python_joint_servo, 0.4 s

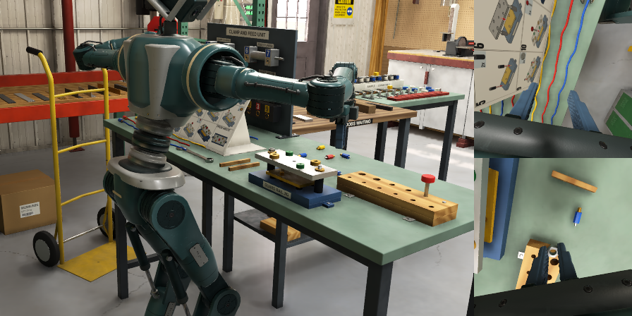R joints 80 74 -76 113 -92 95 -83, 400 -356 120, 1 -2 -100, 86 52 0, 16. L joints 102 108 -81 139 -77 106 -58, 227 392 181, 0 0 -100, -100 0 0, 50. Torso joints 419. Base. Camera -748 -1394 506, 57 77 -28, 81 -59 3
right.servo_j([1.402, 1.296, -1.333, 1.978, -1.608, 1.666, -1.442])
right.gripper.move(0.016)
left.servo_j([1.773, 1.879, -1.411, 2.420, -1.339, 1.852, -1.006])
left.gripper.move(0.050)
torso.move(0.419)
base.move(0.000, 0.000, 0.000)

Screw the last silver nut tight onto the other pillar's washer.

right.servo_j([1.412, 1.582, -1.275, 2.173, -1.514, 1.693, -1.816])
right.gripper.move(0.000)
